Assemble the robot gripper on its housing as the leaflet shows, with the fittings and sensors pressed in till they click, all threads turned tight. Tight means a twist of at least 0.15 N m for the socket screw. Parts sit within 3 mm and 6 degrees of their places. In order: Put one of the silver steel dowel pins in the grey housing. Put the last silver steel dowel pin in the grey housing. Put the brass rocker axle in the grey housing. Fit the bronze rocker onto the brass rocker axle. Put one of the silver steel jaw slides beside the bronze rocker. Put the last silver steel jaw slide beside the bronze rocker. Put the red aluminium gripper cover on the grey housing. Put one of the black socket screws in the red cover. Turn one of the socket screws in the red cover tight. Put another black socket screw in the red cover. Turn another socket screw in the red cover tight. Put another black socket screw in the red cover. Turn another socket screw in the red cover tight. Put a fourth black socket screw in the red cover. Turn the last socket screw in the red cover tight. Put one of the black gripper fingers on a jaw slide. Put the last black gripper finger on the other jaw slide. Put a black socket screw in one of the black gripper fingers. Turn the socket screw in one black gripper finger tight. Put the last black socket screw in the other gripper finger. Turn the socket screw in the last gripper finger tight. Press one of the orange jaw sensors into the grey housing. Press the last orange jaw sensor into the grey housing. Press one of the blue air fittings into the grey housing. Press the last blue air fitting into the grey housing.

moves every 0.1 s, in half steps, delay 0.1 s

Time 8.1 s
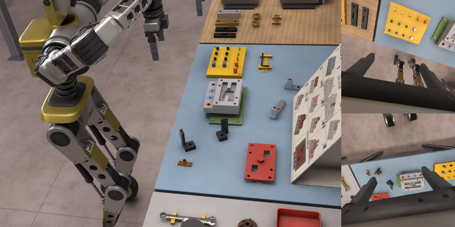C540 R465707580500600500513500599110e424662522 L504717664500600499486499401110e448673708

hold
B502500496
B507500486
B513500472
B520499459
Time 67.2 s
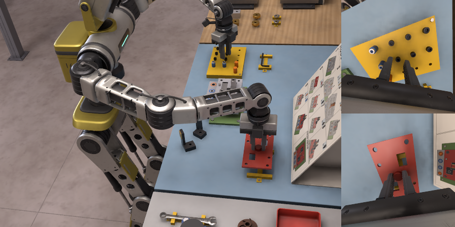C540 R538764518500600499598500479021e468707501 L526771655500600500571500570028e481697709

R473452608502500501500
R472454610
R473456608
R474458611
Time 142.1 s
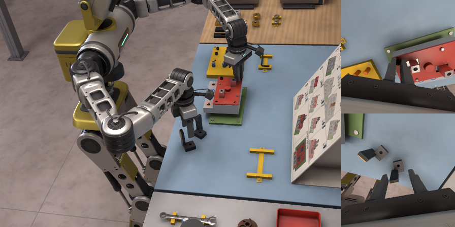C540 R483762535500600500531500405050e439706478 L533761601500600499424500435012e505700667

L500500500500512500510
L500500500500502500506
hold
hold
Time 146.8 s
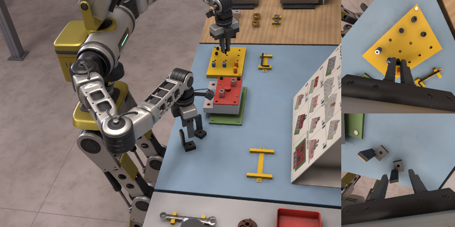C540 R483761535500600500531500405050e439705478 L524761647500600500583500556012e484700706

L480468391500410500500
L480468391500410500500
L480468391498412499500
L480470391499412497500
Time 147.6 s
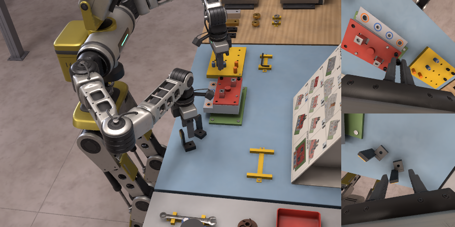C540 R483762535500600500531500405050e440706478 L515747600500600500467500594012e503690670

L480470391498412499500
L480470391498412499500
L479478397498416499500
L486510426500438500500
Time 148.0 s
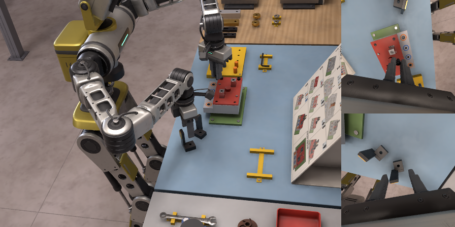C540 R483762535500600500531500405050e440706478 L511741576500600500417500555012e504685648

L493546460500466500500
L499564487498486499500
L501562498
L500548500
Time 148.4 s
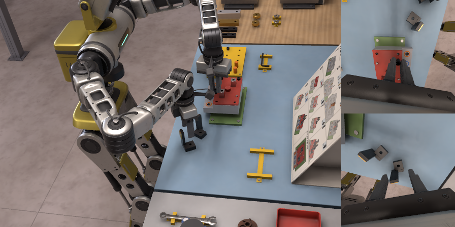C540 R483762535500600500531500405050e440706478 L510753571500600500409500541012e504690642

L500532500
L500514500
hold
L499500502
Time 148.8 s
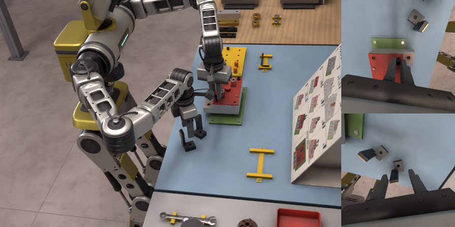C540 R483762535500600500531500405050e439706478 L510757571500600500409500542012e505692642

hold
L500500500
L500504500
L500510500
L500512500
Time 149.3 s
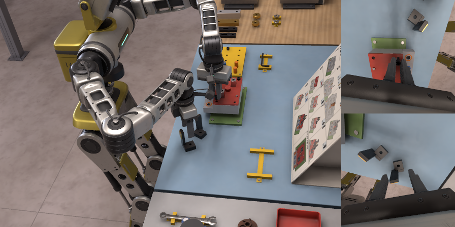C540 R483762535500600500531500405050e439706478 L510758571500600500409500542012e505693642

L500510500
L500506500
hold
hold
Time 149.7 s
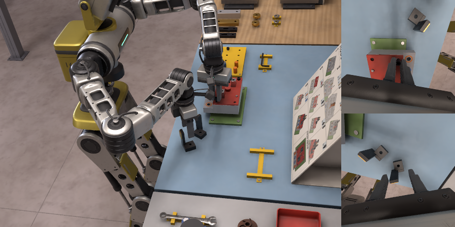C540 R483762535500600500531500405050e439706478 L510759571500600500409500542012e505693642

L500504500
L500508500
hold
L500502500
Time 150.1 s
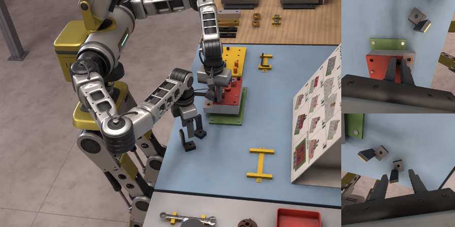C540 R483762535500600500531500405050e439706478 L510760571500600500409500542012e505694642

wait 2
L500502500500548500500
L500502500502596501500
L500502500502614501500
L500502500500616500500
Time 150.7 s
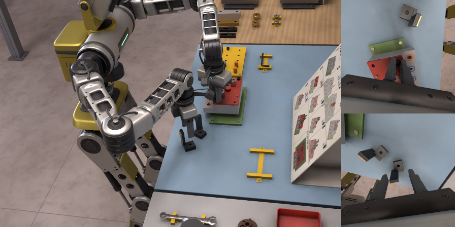C540 R483762535500600500531500405050e439706478 L510760571500600500436500577012e505695642

L500502500500616500500
L500502500500616500500
L500502500502616501500
L500502500502616501500
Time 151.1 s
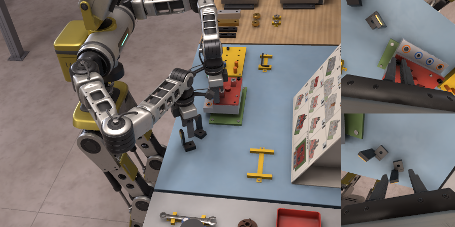C540 R483762535500600500531500405050e439706478 L510760571500600500517500599012e505697642

L500502500501616503500
L500502500499616502500e501502498
L500502500500616500500
L500502500500616500500
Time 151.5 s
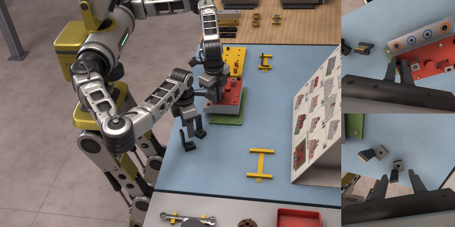C540 R483761535500600500531500405050e439705478 L510760571500600500586500551012e505697642

L500502500501616503500
L500502500501616503500
L500502500500616500500
L500502500500616500500
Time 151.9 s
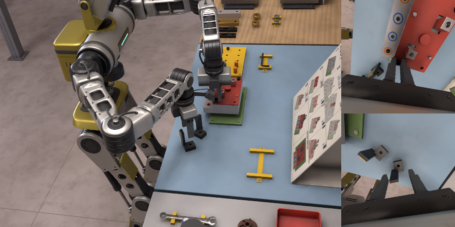C540 R483762535500600500531500405050e439705478 L510760571500600500595500468012e505698643

L500502500501616503500
L500502500501616503500
L500502500502616501500
L500502500502616501500
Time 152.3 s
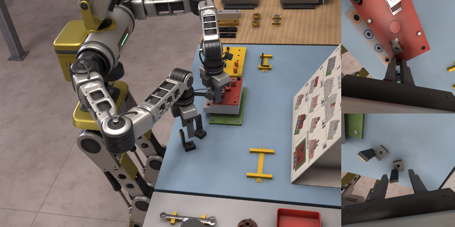C540 R483762535500600500531500405050e439705478 L510761571500600500537500407012e506699643

L500502500502616501500
L500502500501614503500
L500502500501614503500
L500502500500616500500
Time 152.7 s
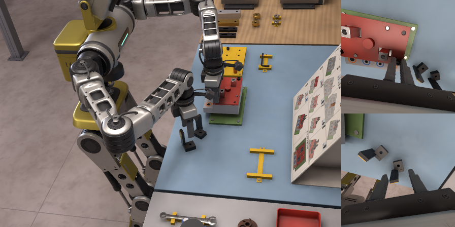C540 R483762535500600500531500405050e439705478 L510761571500600500454500411012e506700643

L500502500500616500500
L500502500502608501500
L500502500502570501500
L500502500500528500510
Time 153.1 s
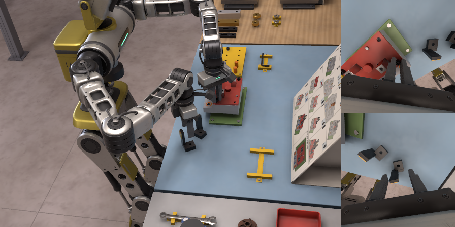C540 R483762535500600500531500405050e439705478 L510761571500600500404500471012e506701643

L500502500500504500506
hold
L500498500
L500498500500492500500
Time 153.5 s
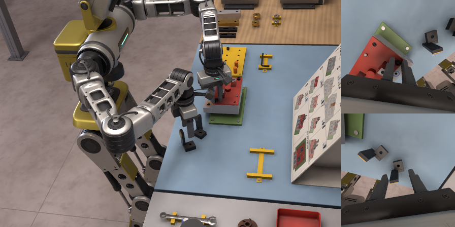C540 R483762535500600500531500405050e439705478 L510761571500600500403500476018e506701643

L500498500500450500500
L500500500500406500500e499490502
L500500500498384499500
L500500500498380499500
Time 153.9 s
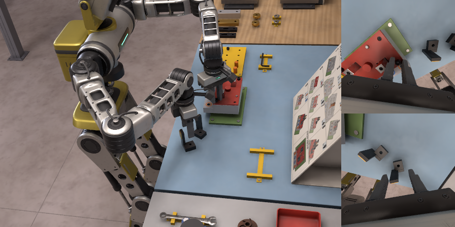C540 R483762535500600500531500405050e439706478 L510761571500600500424500435018e506700643

L500500500500380500500
L500500500500380500500
L500500500501380498500
L500500500501380498500
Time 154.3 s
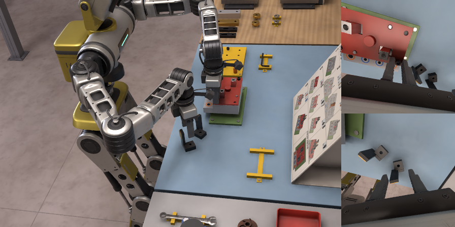C540 R483761535500600500531500405050e439706478 L510761571500600500503500400018e505699642

L500500500498380499500
L500500500498380499500
L500500500500380500500
L500500500500380500500
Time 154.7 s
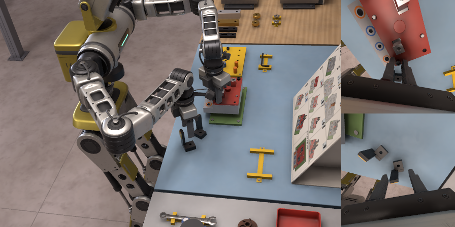C540 R483762535500600500531500405050e439706478 L510761571500600500580500440018e505699642

L500500500498380499500
L500500500499380497500
L500500500501380498500
L500500500500380500500
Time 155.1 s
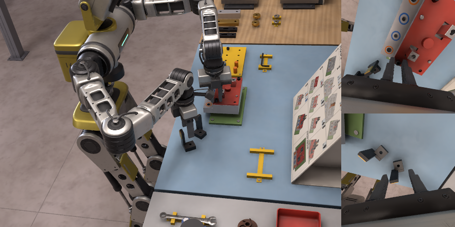C540 R483762535500600500531500405050e439706478 L510761571501600500597499525018e505698642

L500500500498380499500
L500500500498380499500e499486502
L500500500500380500500
L500500500500380500500
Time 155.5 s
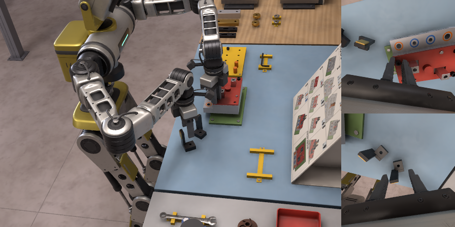C540 R483761535500600500531500405050e439706478 L510761571500600500541500591018e505696642

L500502500500380500500
L500500500501380498500
L500498500501380498500
L500500500498386499500
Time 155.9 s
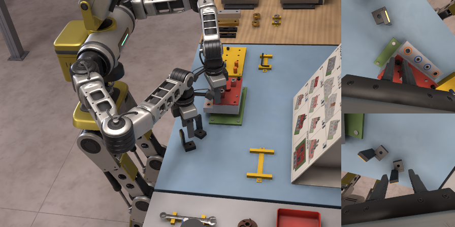C540 R483762535500600500531500405050e439706478 L510761571500600500455500589018e505695642

L500500500498408499500
L500500500500434500482
L500500500500464500500
hold
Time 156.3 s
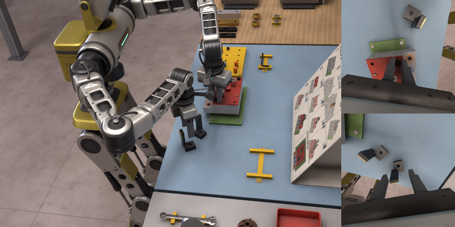C540 R483762535500600500531500405050e439706478 L510761571500600500412500547012e505694642

hold
hold
hold
L500500500502550501500
L500500500502600501500
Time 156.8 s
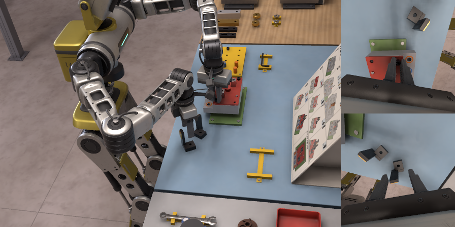C540 R483762535500600500531500405050e439706478 L510761571500600500413500549012e505694642

L500500500500618500500
L500500500499620502500
L500500500502620501500
L500500500502620501500
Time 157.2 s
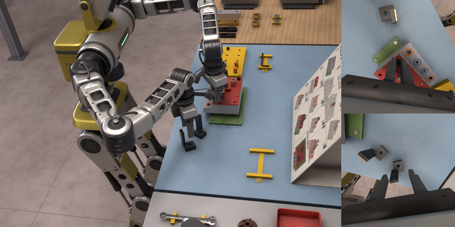C540 R483762535500600500531500405050e439706478 L510761571500600500482500598012e505696642

L500500500502620501500
L500500500502620501500
L500500500500620500500
L500500500499620502500
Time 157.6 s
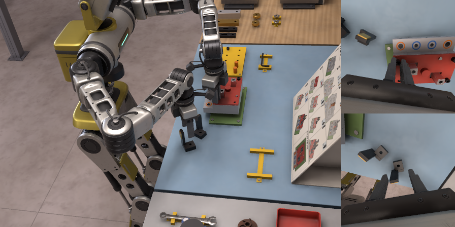C540 R483762535500600500531500405050e439706478 L510761571500600500565500576012e505698642

L499500502502620501500
L499500502502620501500
L499500502502620501500
L499500502502620501500
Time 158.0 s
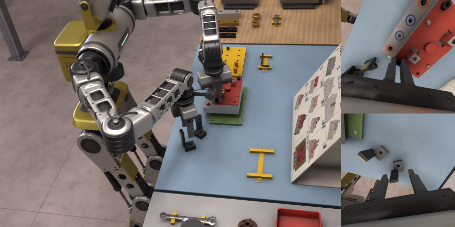C540 R483762535500600500531500405050e439706478 L510761571500600500600500497012e506699643

L499500502501620503500
L500500500501620503500e500500500
L500500500502620501500
L500500500500620500500
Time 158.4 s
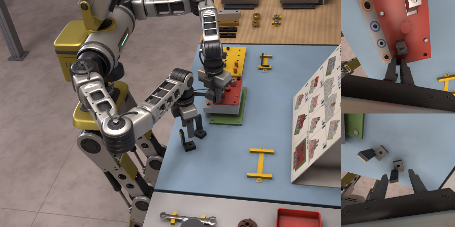C540 R483761535500600500531500405050e439705478 L510761571500600500560500420012e506699643

L500500500501620503500
L500500500502620501500
L500500500500620500500
L500500500500620500500
